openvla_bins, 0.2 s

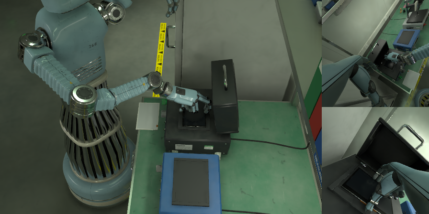R 138 9 1569, 9 66 74, 99 -1 -11, 89, tips 16 36 127, 26 141 128, 7 142 127, -9 63 66, -21 61 58. L -21 -399 1400, -35 46 82, -80 -60 -1, 108, tips 16 -23 126, 25 -155 127, 6 -155 127, -11 -156 122, -28 -156 103. Camera 2115, -2 -66 -75

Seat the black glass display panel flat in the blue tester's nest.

128 128 127 127 132 125 195 128 130 128 128 126 128 128 127 129 127 129 127 127 128 127 128 128 128 128 128 128 255 128 128 128 128 128 128 128 128 128 128 128 128 128 128 128
